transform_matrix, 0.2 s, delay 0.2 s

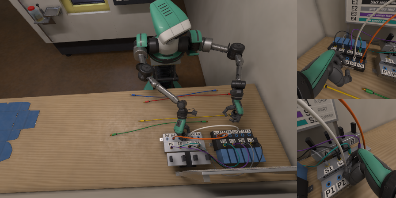R 792 60 78, 50 49 -71, 69 -72 0, 0, tips 18 37 106, 19 53 107, 7 46 63, -10 43 55, -22 42 51. L 692 321 120, 35 -49 -80, -83 -56 -2, 9, tips 17 -30 106, 18 -64 108, 6 -43 74, -10 -40 66, -21 -39 59. Base. Camera 962 -152 1003, -45 -2 -89, 4 100 -5
right matrix: 0.513 0.694 0.505 0.792 0.490 -0.720 0.492 0.060 0.705 -0.005 -0.710 0.078; gripper: 0.000; thumb: 0.018 0.037 0.106; index: 0.019 0.053 0.107; middle: 0.007 0.046 0.063; ring: -0.010 0.043 0.055; little: -0.022 0.042 0.051
left matrix: 0.440 -0.828 0.348 0.692 -0.668 -0.561 -0.489 0.321 0.600 -0.018 -0.800 0.120; gripper: 0.009; thumb: 0.017 -0.030 0.106; index: 0.018 -0.064 0.108; middle: 0.006 -0.043 0.074; ring: -0.010 -0.040 0.066; little: -0.021 -0.039 0.059
base: 0.000 0.000 0.000

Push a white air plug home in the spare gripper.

right matrix: 0.514 0.694 0.504 0.793 0.492 -0.719 0.490 0.060 0.703 -0.004 -0.711 0.077; gripper: 0.011; thumb: 0.017 0.027 0.107; index: 0.017 0.067 0.108; middle: 0.007 0.043 0.070; ring: -0.010 0.041 0.062; little: -0.021 0.039 0.059
left matrix: 0.394 -0.882 0.259 0.673 -0.803 -0.468 -0.369 0.345 0.447 -0.063 -0.892 0.122; gripper: 0.006; thumb: 0.017 -0.032 0.105; index: 0.018 -0.059 0.106; middle: 0.006 -0.044 0.074; ring: -0.011 -0.040 0.066; little: -0.021 -0.040 0.059
